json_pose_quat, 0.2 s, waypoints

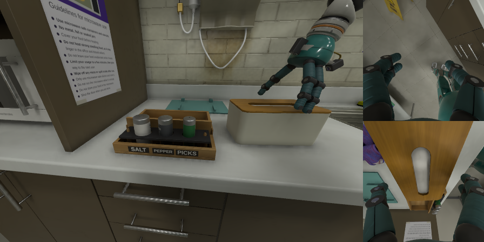R 320 -464 990, 21 30 -93, -82 57 0, 126, tips 0 -82 142, 12 81 143, -12 81 143. L 301 379 1113, 26 7 -96, 18 -98 -2, 90, tips 0 54 145, 12 -53 146, -12 -53 147. Base. Head -34 24. Camera 185 -52 1072, 76 -51 -41, -56 -83 0
{"right": {"position": [0.320, -0.464, 0.990], "rotation": [0.166, -0.455, 0.871, 0.088], "gripper": 0.126, "thumb": [0.000, -0.082, 0.142], "index": [0.012, 0.081, 0.143], "middle": [-0.012, 0.081, 0.143]}, "left": {"position": [0.301, 0.379, 1.113], "rotation": [0.023, -0.987, -0.087, -0.136], "gripper": 0.090, "thumb": [0.000, 0.054, 0.145], "index": [0.012, -0.053, 0.146], "middle": [-0.012, -0.053, 0.147]}, "base": [0.000, 0.000, 0.000], "head": [-0.593, 0.419]}

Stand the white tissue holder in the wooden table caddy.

{"right": {"position": [0.320, -0.461, 0.982], "rotation": [0.166, -0.451, 0.873, 0.088], "thumb": [0.000, -0.075, 0.146], "index": [0.012, 0.076, 0.146], "middle": [-0.012, 0.076, 0.146]}, "left": {"thumb": [0.000, 0.055, 0.145], "middle": [-0.012, -0.053, 0.146]}}
